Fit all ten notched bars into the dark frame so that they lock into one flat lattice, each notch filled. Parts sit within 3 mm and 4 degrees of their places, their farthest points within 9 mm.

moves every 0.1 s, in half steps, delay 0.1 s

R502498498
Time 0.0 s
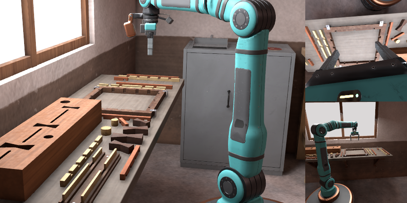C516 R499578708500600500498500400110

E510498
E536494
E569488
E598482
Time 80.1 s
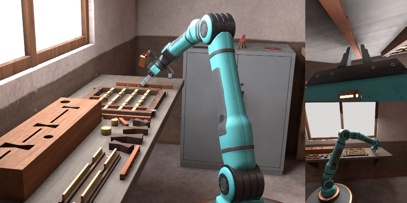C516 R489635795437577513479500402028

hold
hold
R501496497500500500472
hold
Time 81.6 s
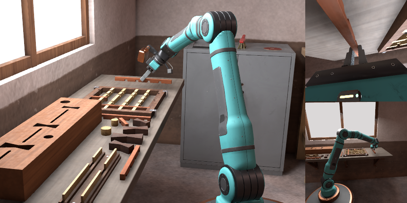C516 R488627790437577513479500402013

R463482399
R462492395
R462496394500498500500
R464498394
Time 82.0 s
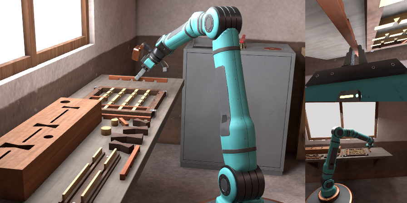C516 R481623773437577513480500402013

R467502399500498500500
R468508409
R474516424
R482520447498498501500
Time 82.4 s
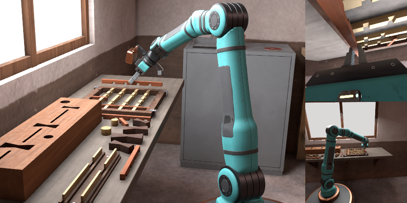C516 R474624754437577513480501402013

R491518467
R497514486
R500506494
R501502497
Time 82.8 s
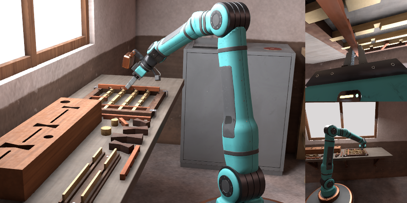C516 R471628747437577512481500402013

hold
hold
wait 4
R502498499501500502500
R500500500501500504500
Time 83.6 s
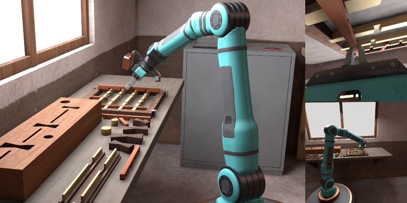C516 R471629747437577512481500402013

R500504500
R499506498
R503506497
R506506498
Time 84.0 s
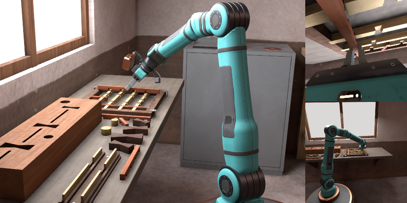C516 R471630747436576512481500402013

R504510499
R502514499
R499516498500500500500
R501518497499500498500
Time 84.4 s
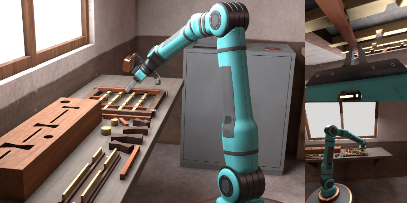C516 R471632747436576512481500402013

R501518497
R499516498
R499510498
R499506498
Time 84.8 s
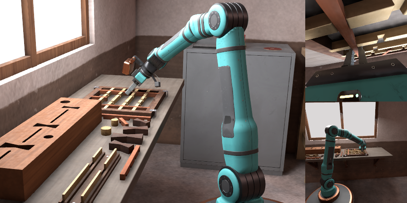C516 R471635747437577512481500402013

R500504500
R500502500
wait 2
R499502498500500500510
R499502498500500500508
hold
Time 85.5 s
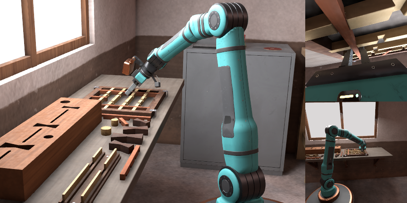C516 R471636747437577512481500402023

hold
R504488499
R504478499
R503460491502502499500
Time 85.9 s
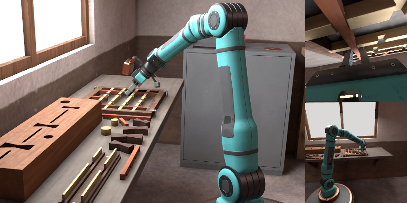C516 R471636747437577512481500402021

R501444477502506499500
R501434453500512500500
R502436427500520500500
R503448405499526498500
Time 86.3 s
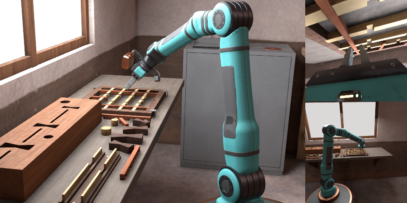C516 R471626742438577515477500403021

R504466390499528498500
R503482384499530498500
R504492383499530498500
R504496381499530498500
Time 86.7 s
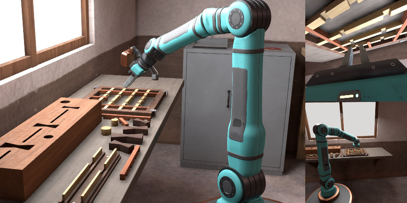C516 R471620722442577526459500409021

R504496382500530500500
R504496380500530500500
R504496381499530498500
R505498380499530499500
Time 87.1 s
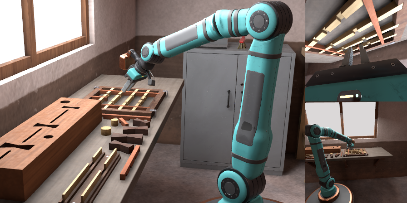C516 R472620700449578537442501419021

R505498383499530499500
R505498382497530500500
R505498382497530500500
R505498381497530500500
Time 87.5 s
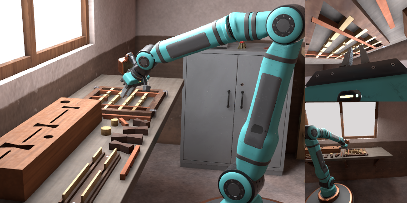C516 R472620678458578545427500431021

R506500382498530499500
R505504383498530499500
R505510384498530499500
R505522391496528498500
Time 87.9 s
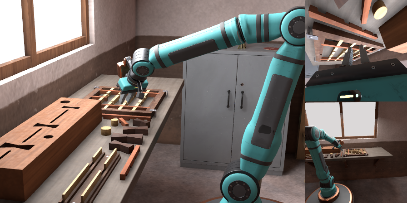C516 R473620659466579552417500444021

R504534406496526498500
R504540429496520499500
R503538453498514499500
R503530476498508499500
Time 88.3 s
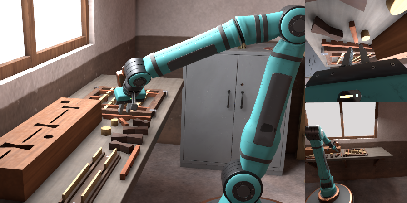C516 R473626641475579556409500459021

R503520490
hold
R502502499
hold
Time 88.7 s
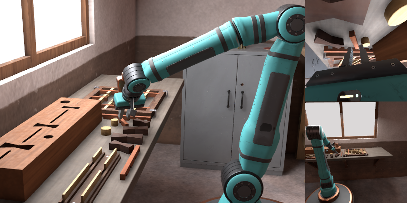C516 R474630638477579556408500462021

hold
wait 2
R501498502
hold
hold
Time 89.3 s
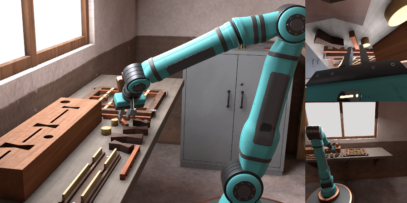C516 R474630638477579556408500462021

hold
R502498501
R504502501
R504508501
R504516501
R502524501
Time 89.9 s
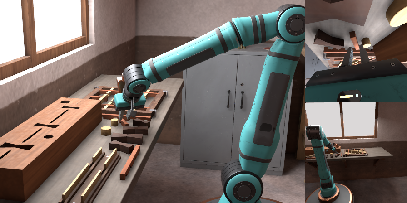C516 R474631638477579556408500462021

R502526501
R502522501
R502514501
hold
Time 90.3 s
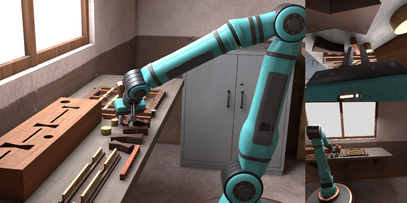C516 R474636638477579556408500462021

hold
hold
R501498498500500500479
hold
hold
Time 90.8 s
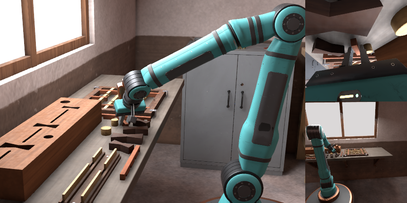C516 R474637638477579556408500462018

R502498501
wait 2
R502486501
R502472501
R503454503
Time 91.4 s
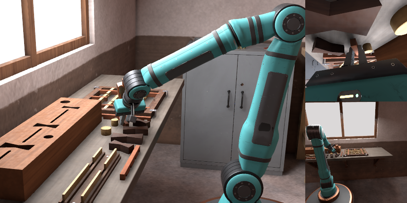C516 R474636638477579556408500462013

R504442509500496500500
R509440529500488500500
R515446552500478500500
R523464576499470502500
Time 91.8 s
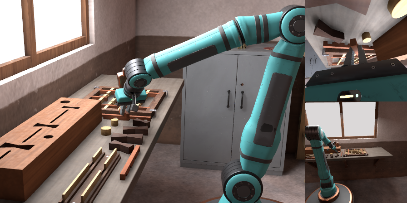C516 R474627640476580555409501459013

R526478589501466503500
R529490594502464501500
R529496593502464501500
R528498591502466501500
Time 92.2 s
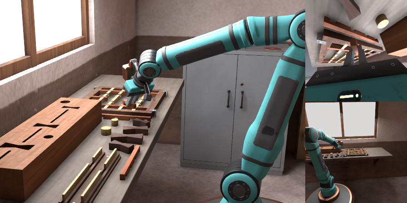C516 R479622658463580548421500439013

R526498590502468501500
R526498587502468501500
R526498587502468501500
R527496585502468501500
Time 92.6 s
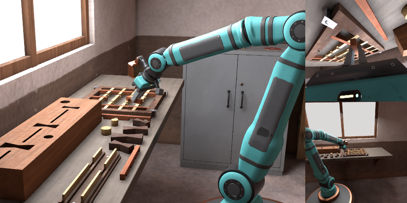C516 R484622674453580539436500423013

R528498586503468500500
R529498590501466499500
R530500595502464499500
R531502599500462500500
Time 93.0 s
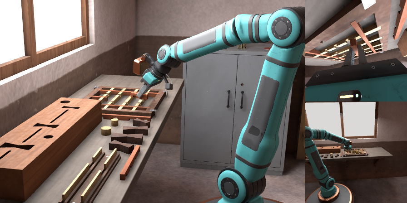C516 R489622690446580528453500412013

R531508594501462502500
R527516584503466501500
R520522564502472499500
R515524539502482499500
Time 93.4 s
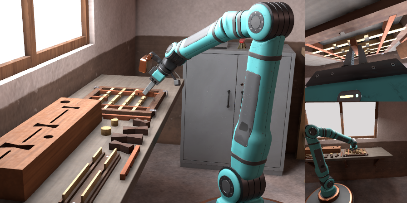C516 R494625707441579516475500403013

R510520520500490500500
R506514506
hold
hold
